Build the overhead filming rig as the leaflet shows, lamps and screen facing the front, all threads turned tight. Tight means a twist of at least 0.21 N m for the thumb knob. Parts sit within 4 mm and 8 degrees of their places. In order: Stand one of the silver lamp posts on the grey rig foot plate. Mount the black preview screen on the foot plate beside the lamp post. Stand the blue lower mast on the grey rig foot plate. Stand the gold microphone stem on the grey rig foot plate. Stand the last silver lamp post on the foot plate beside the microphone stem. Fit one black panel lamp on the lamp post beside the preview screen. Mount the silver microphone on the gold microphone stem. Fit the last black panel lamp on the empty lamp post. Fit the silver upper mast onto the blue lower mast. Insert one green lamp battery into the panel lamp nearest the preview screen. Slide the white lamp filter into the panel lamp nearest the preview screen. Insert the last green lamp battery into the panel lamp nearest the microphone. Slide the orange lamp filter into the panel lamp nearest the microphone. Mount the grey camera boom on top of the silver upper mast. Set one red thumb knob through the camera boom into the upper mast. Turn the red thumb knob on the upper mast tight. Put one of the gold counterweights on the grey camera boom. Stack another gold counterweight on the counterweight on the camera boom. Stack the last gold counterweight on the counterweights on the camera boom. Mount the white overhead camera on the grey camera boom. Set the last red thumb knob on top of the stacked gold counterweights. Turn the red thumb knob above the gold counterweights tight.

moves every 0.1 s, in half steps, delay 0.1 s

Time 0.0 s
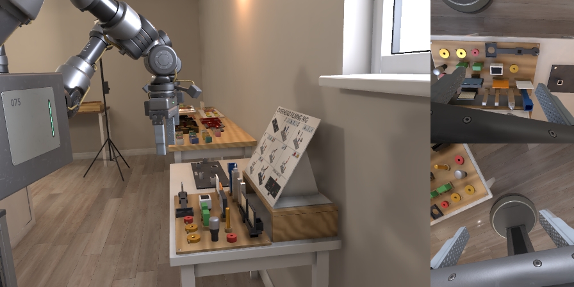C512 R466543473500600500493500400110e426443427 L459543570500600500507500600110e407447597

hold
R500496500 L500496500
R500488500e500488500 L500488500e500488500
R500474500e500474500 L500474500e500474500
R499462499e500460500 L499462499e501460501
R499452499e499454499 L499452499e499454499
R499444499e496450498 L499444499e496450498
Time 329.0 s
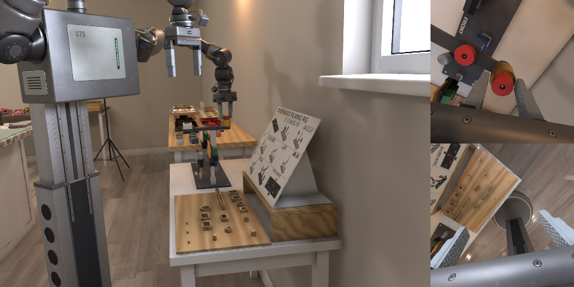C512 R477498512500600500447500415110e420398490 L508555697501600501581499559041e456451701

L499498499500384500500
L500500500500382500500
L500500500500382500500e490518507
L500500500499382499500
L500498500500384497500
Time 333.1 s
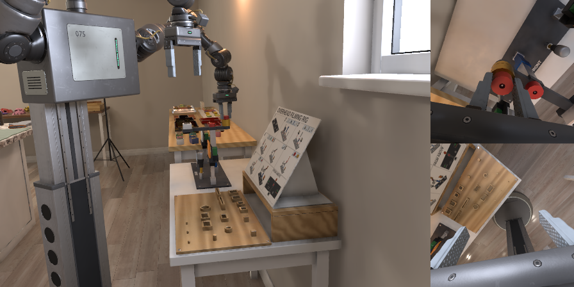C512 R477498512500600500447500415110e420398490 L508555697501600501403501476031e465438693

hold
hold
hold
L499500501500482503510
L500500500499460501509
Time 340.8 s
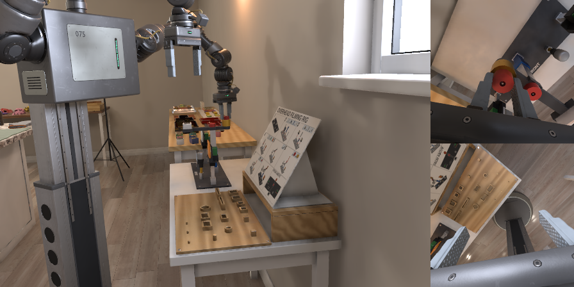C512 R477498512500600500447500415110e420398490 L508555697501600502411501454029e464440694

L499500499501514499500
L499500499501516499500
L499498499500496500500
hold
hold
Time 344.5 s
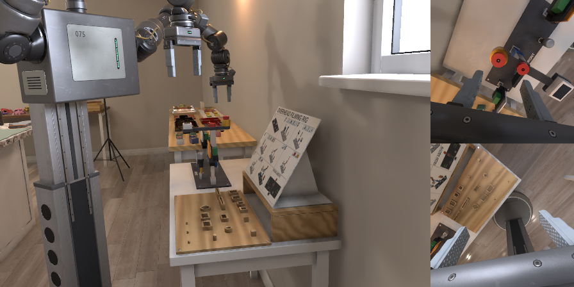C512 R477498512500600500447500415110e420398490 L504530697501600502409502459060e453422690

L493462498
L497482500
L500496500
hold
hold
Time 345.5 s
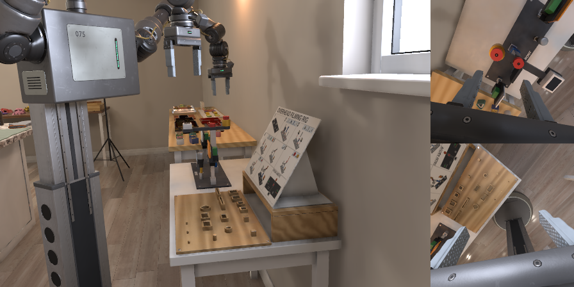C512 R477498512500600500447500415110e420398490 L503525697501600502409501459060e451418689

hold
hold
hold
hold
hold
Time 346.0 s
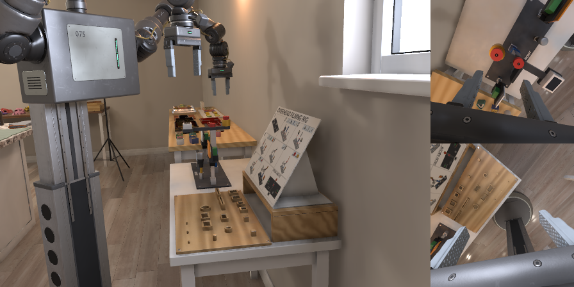C512 R477498512500600500447500415110e420398490 L503525697501600502409501459060e451418689

done
